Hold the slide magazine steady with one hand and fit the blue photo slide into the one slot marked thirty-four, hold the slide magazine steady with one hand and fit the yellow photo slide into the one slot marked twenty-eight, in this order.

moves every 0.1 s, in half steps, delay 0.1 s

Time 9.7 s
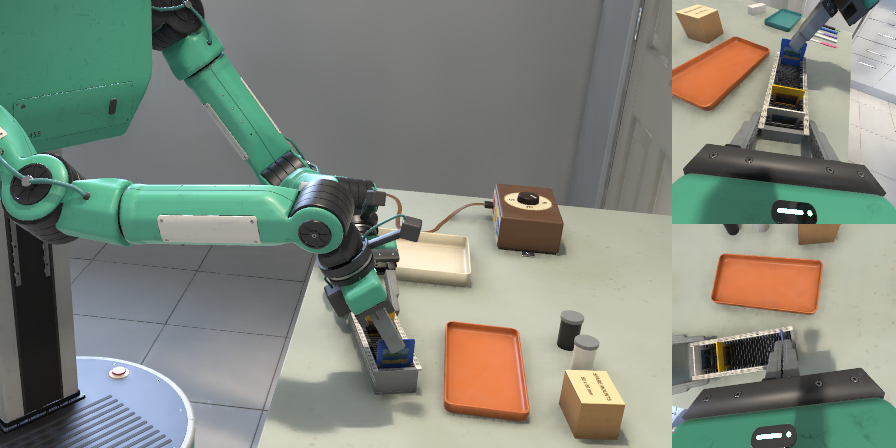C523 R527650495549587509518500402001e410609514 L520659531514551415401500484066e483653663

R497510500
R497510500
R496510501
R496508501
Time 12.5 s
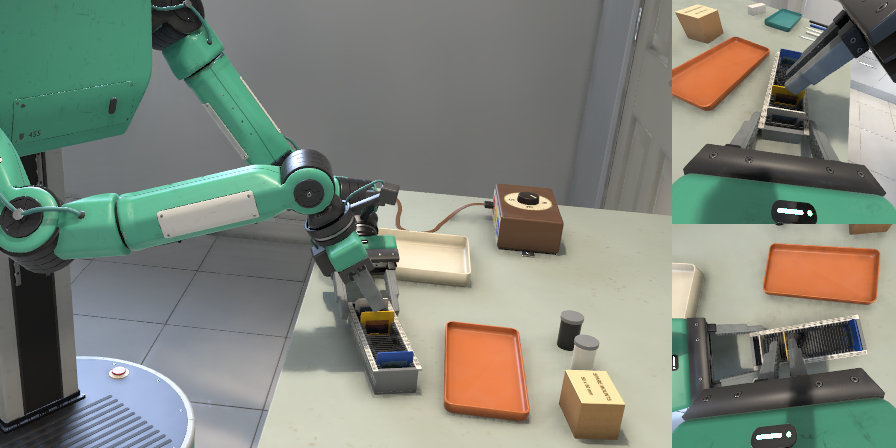C523 R522648522549586509517500402014e404621515 L520659531514551415401500484066e482653663

R497510500
R499524499499498501500
R499530499
R499524499500500500500
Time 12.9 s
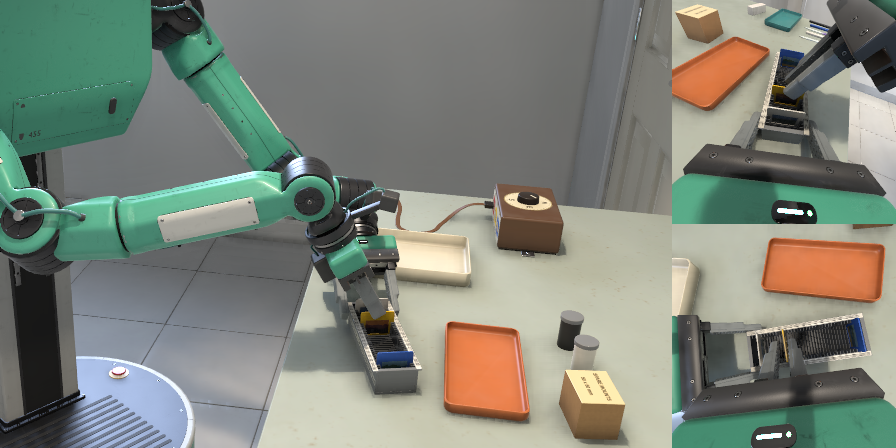C523 R522652522549587509518500402014e404622516 L520659531514551415401500484066e482653663

R497512500
hold
hold
R497498500500500500486
hold
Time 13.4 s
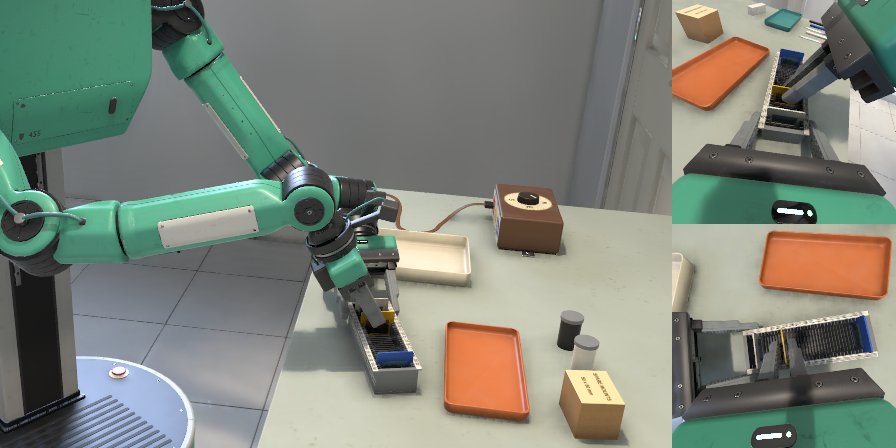C523 R522654522549587509518500402010e403622516 L520659531514551415401500484066e482653663

hold
hold
hold
hold
R497482500
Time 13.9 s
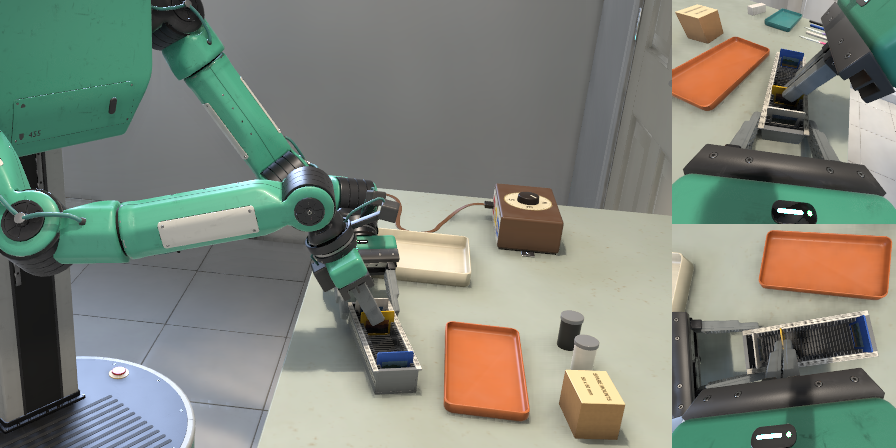C523 R522654522549587509518500402001e404622516 L520659531514551415401500484066e482653663

R497466500501500499500
R497454500
R497452500
R499456496
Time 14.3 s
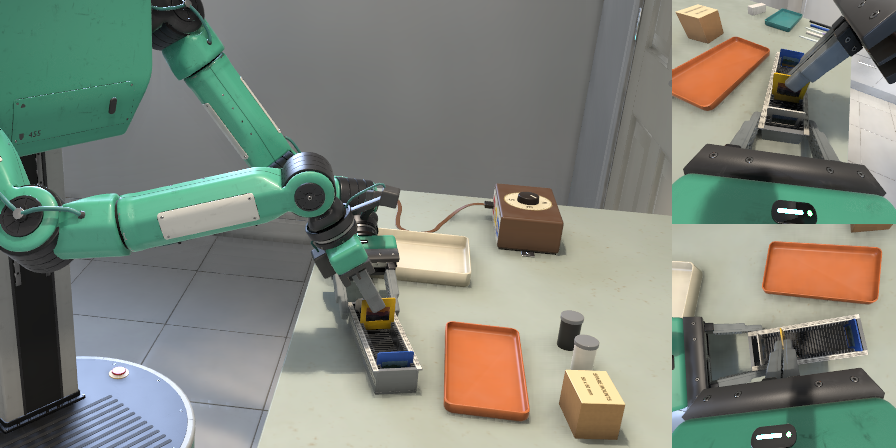C523 R522646522549587509518500402001e404619515 L520659531514551415401500483066e482653663

R501470486
R506484459
R510492431
R511496417
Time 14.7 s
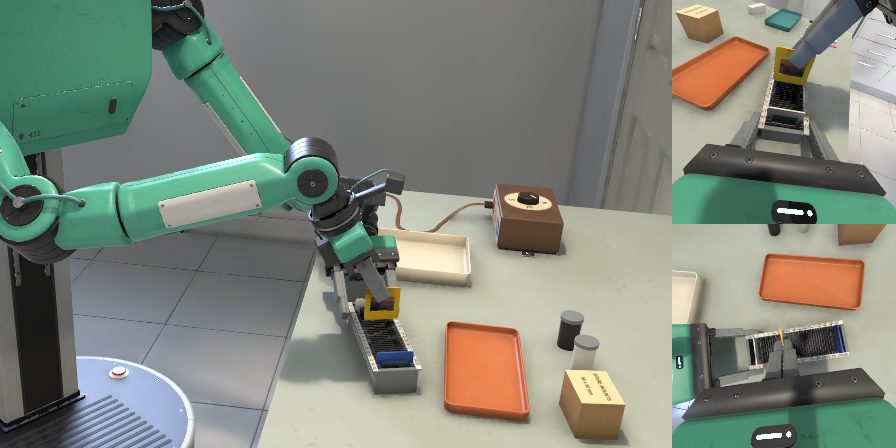C523 R524642513549587509518501402001e406614513 L520659531514551415401500484066e482653663

R511498420e517470501
R507500448
R502504479
R497504497
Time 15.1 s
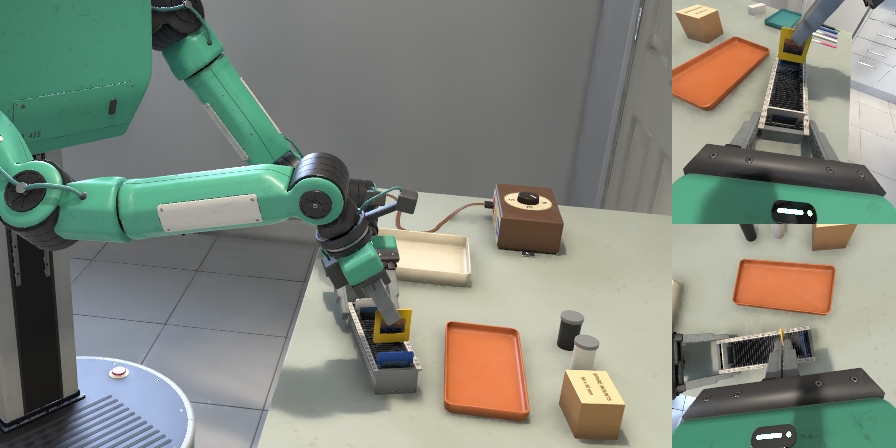C523 R526643502549587510518501402001e408610513 L520659531514551415401500484066e483653663

R497504500
R497504500
hold
hold
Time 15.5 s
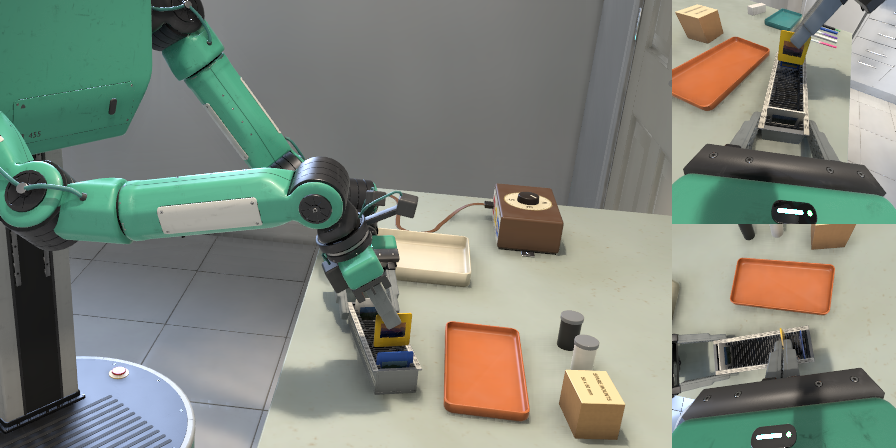C523 R526644502549587509518500402001e408611513 L520659531514551415401500484066e483653663

hold
R496498501
R496500501499502499500
R496502501
R496506501
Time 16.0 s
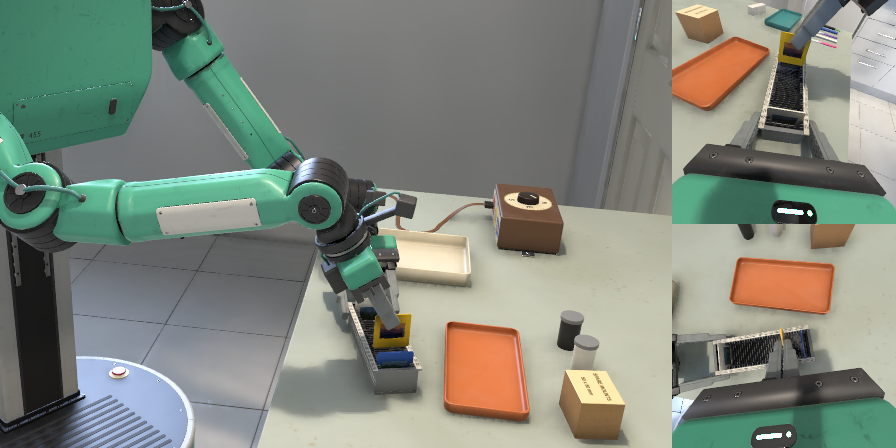C523 R525645502550586508517500401001e407611513 L520659531514551415401500484066e483653663

R497508500500500500500
R497510500
R499508501
R496510501
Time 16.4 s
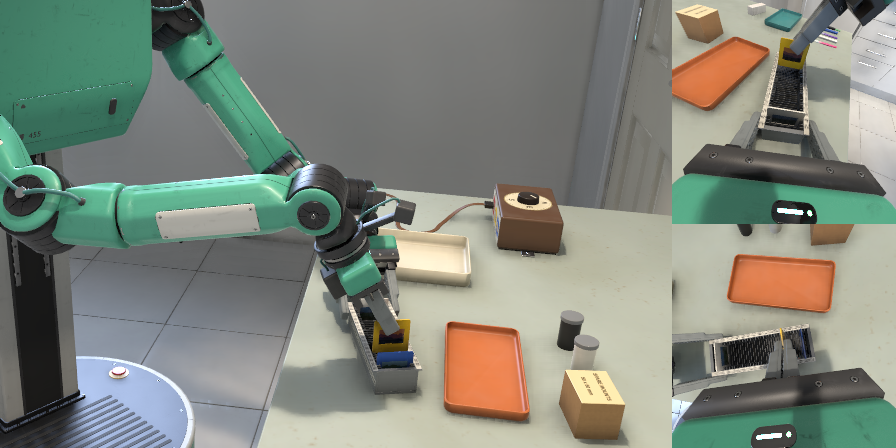C523 R525647502550586508517500401001e407612513 L520659531514551415401500483066e483653663

R497512500
R497514500
R499510501
R496510501
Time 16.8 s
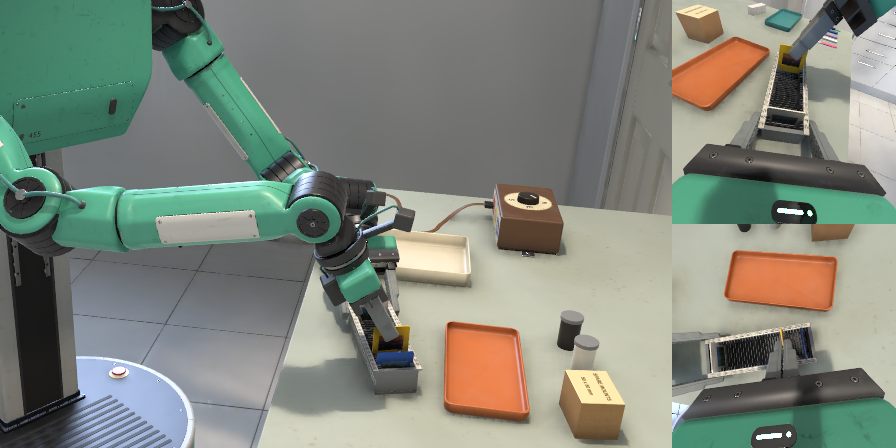C523 R525650502549587508517500401001e407613513 L520659531514551415401500484066e483653663

R497508500
R497510500
R499510501
R497510503
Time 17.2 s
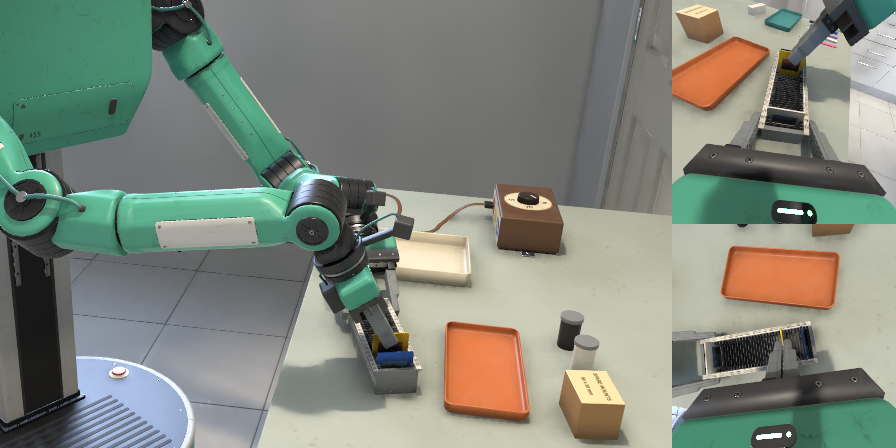C523 R525653502549587508517500401001e407614514 L520659531514551415401500484066e483653663

R497508500
R497508500
R497506500
hold
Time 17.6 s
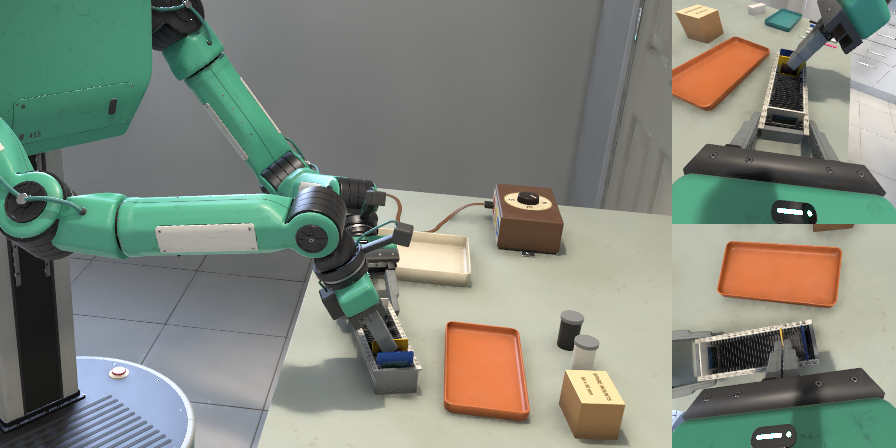C523 R525654502549586509517500401001e407615514 L520659531514551415401500483066e483653663

R497500500
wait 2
R497500500500500500513
hold
R499500501
hold
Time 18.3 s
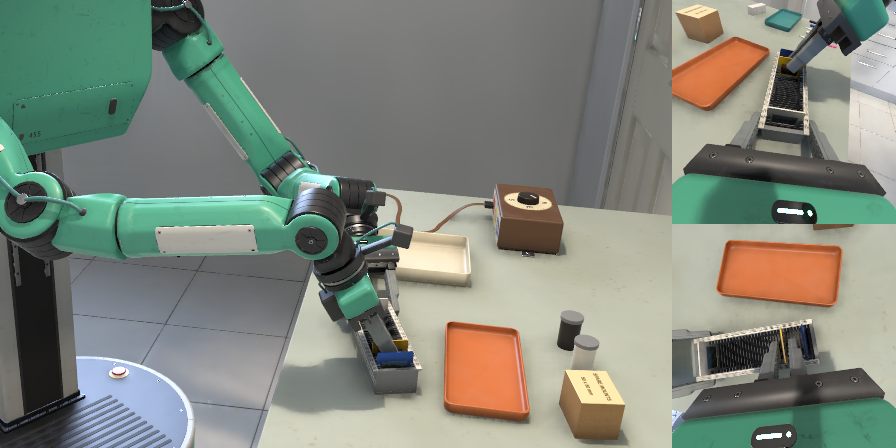C523 R525655502549587509517500401014e407615514 L520659531514551415401500484066e483653663

R497490503 L499498501500500500526
R497476500
R497462500500500500509 L498496504
R496454501 L495490510
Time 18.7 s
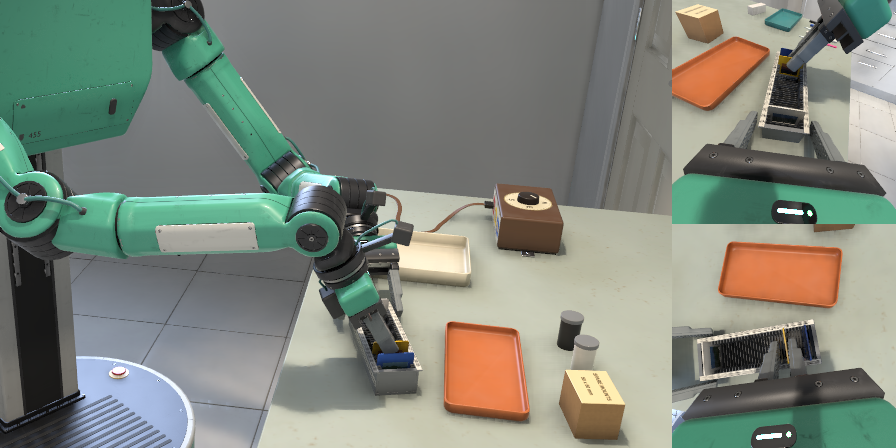C523 R525652502549587508517500401014e407613513 L520659532514551415401500484092e483653663

R487444498500500500521 L493476525
R472432493 L489456545
R458424490500500500516e476494473 L489436553
R445430488 L489420545
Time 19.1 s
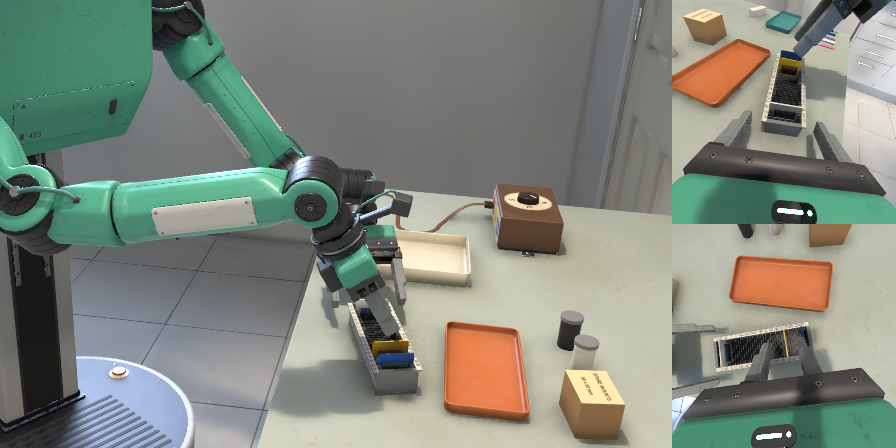C523 R522640501549587508517500401049e404611508 L519652538514551415401500483092e484652670

R441438486500500500505 L491422532
R444444483 L493434522
R454454488 L495456515
R464464493 L497476508
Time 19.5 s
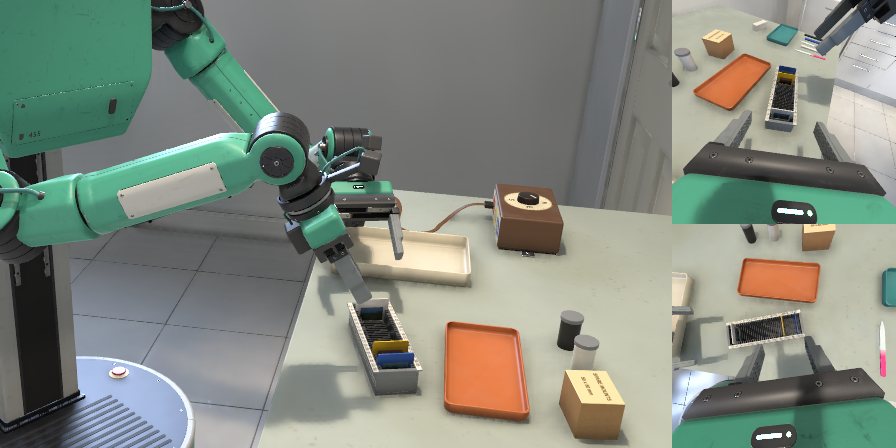C523 R511627498550586508517499401060e396611501 L518638545514551415401500483092e488648672

R478478496
R489490497 L497498500
hold
hold
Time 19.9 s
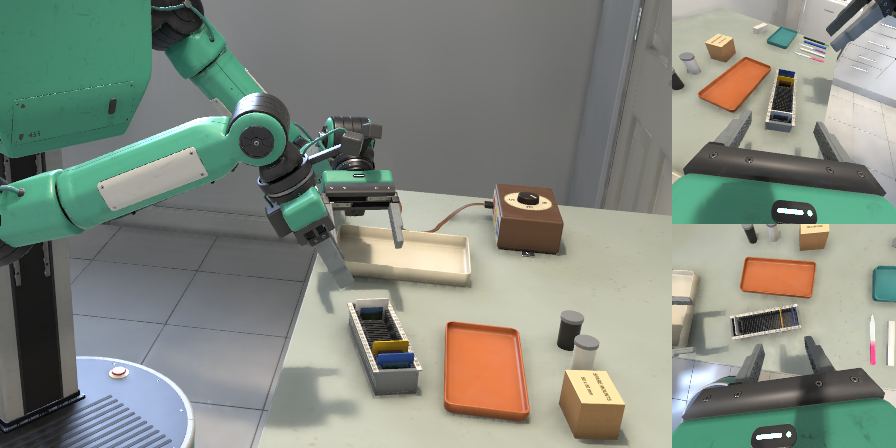C523 R507624497549587508517500401060e394611500 L518636545514551415401500484092e488648672

hold
hold
hold
hold
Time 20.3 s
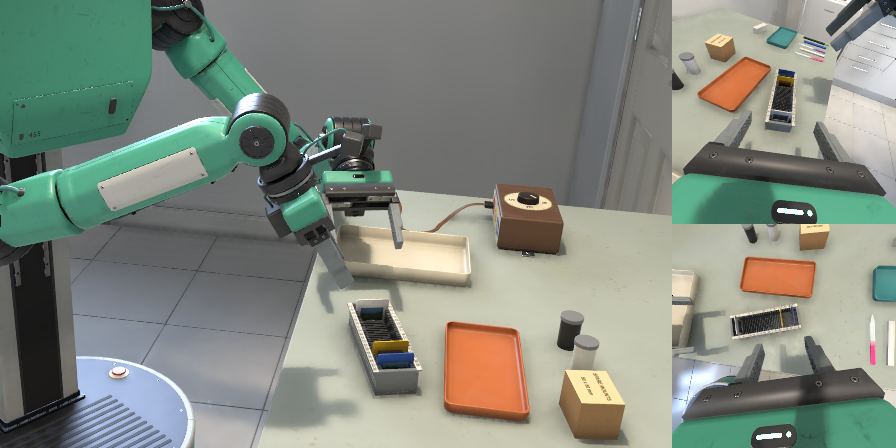C523 R507624497549587508517500401060e394611500 L518636545514551415401500484092e488648672

hold
hold
hold
hold
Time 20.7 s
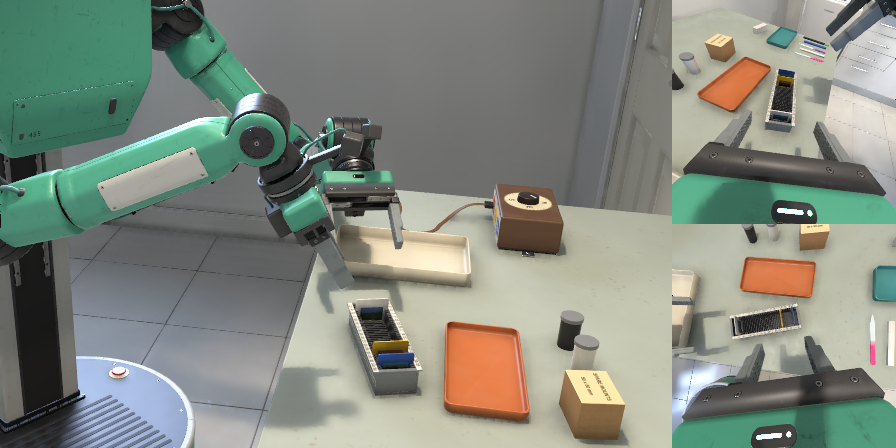C523 R507624497549587508517500401060e394611500 L518636545514551415401500484092e488648672

hold
hold
hold
hold
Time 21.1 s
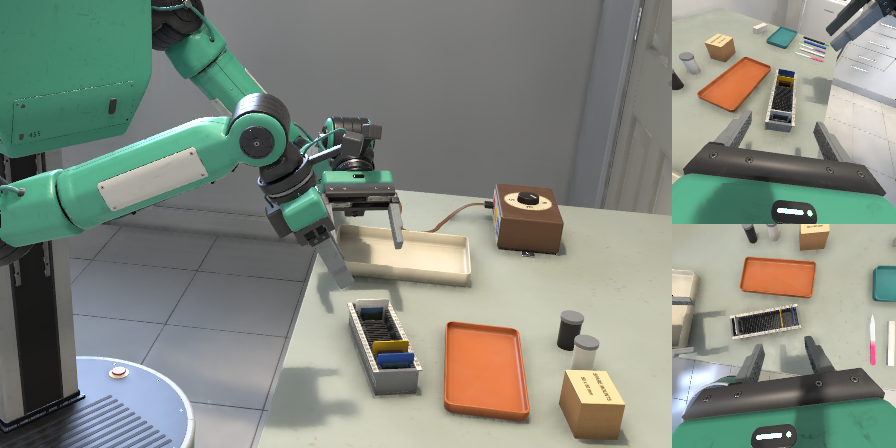C523 R507624497549587508517500401060e394611500 L518636545514551415401500484092e488648672

hold
hold
hold
hold
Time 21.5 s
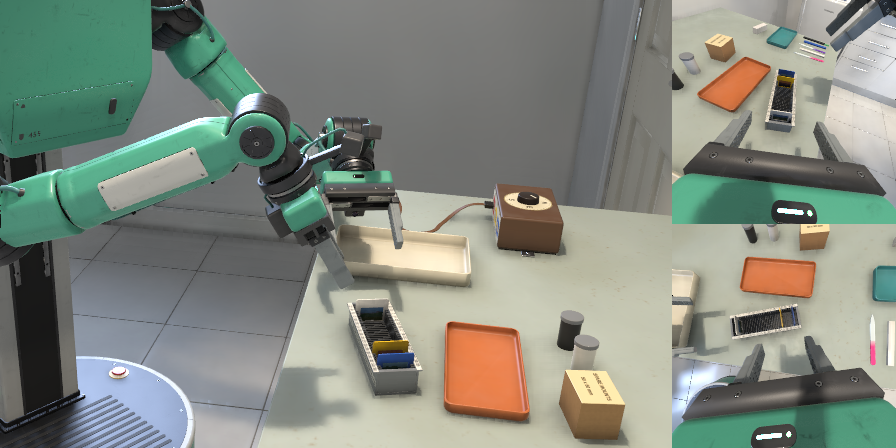C523 R507624497549587508517500401060e394611500 L518636545514551415401500484092e488648672

done
